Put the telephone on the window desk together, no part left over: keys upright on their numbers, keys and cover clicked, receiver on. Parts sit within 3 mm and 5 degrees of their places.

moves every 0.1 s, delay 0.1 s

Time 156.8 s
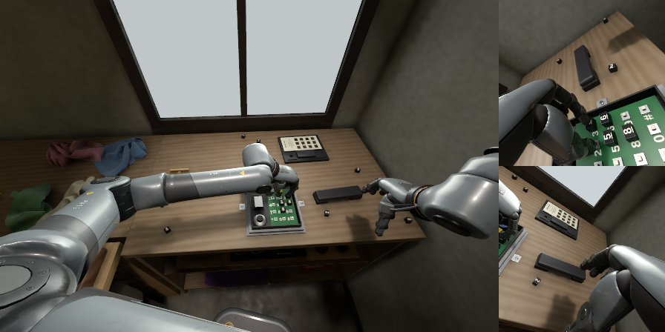C548 R581611312499600500519500598096t517487622i529606623m506607625r482607621e627529223 L532646349501600500407501464010t517473624i525437624m506457574r487460567e427590306 E511548

hold
L498500499i500495502
L496486499
L487477497499503501500i500496501
L470479493498507502500i500500499e472478501
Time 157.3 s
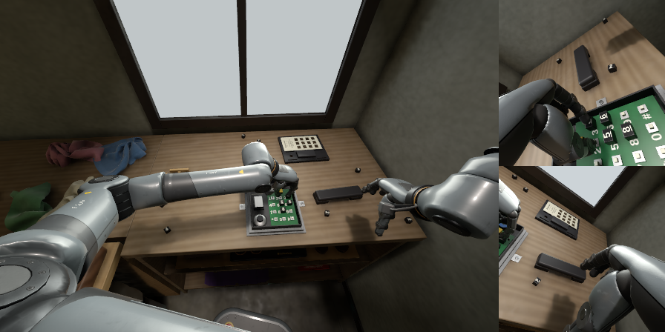C548 R581611312499600500519501598096t517487622i529606623m506607625r482607621e627529222 L530641348500600499406500465012t517473624i525433626m506457574r487460567e423587305 E511548

L456489488497511503500i500502499
L448496486496513503500
L445500485496513502500
L445501486496513502500
L446501486495513503500
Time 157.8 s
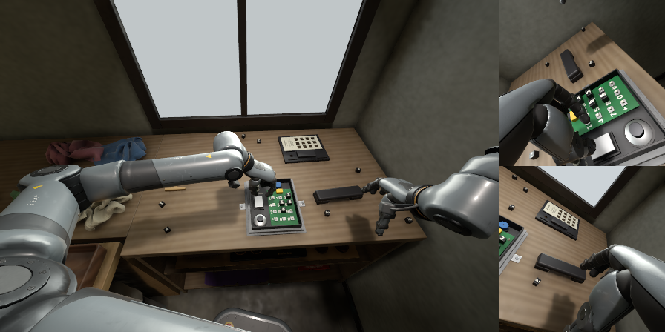C548 R581611312499600500519500598096t517487622i529606623m506607625r482607621e627529222 L505637341496600495401495485011t517473624i525434625m506457574r487460567e403575299 E511548

L446501485495513503500
L445501485495514503500
L444501486495514502500
L445501486495513502500
L445501486494513502500
